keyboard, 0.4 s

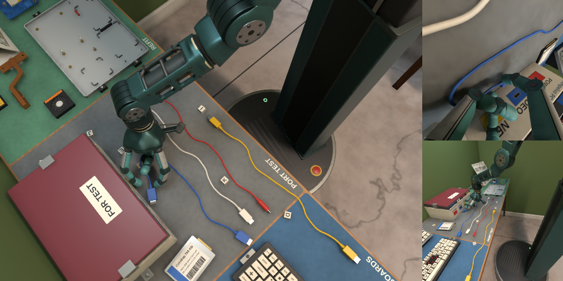R -178 786 190, -2 73 -68, -3 -68 -73, 38, tips 0 30 106, 24 14 152, -21 12 152. Base. Camera 1594, -3 94 35, 100 3 0

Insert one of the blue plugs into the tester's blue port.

> f1 z6 index -5 -3 0 middle -6 4 1
